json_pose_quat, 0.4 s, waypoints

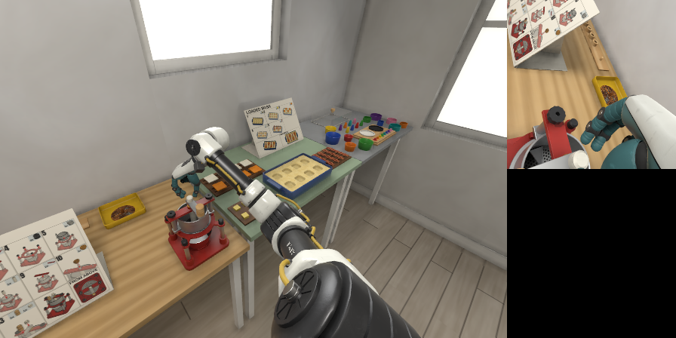R 521 -454 262, 0 0 -100, 89 45 0, 25, tips 14 26 124, 24 67 125, 6 67 125, -10 40 63, -21 39 57. Base. Camera 38 -82 746, 43 -71 -56, -86 -52 0
{"arm": {"position": [0.521, -0.454, 0.262], "rotation": [0.000, 0.524, 0.851, -0.001], "gripper": 0.025, "thumb": [0.014, 0.026, 0.124], "index": [0.024, 0.067, 0.125], "middle": [0.006, 0.067, 0.125], "ring": [-0.010, 0.040, 0.063], "little": [-0.021, 0.039, 0.057]}, "base": [0.000, 0.000, 0.000]}

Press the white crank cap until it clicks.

{"arm": {"position": [0.522, -0.455, 0.266], "rotation": [-0.001, 0.520, 0.854, 0.001], "gripper": 0.011, "thumb": [0.015, 0.035, 0.124], "index": [0.024, 0.060, 0.125], "middle": [0.006, 0.060, 0.125], "ring": [-0.010, 0.040, 0.066], "little": [-0.021, 0.040, 0.059]}, "base": [0.000, 0.000, -0.001]}
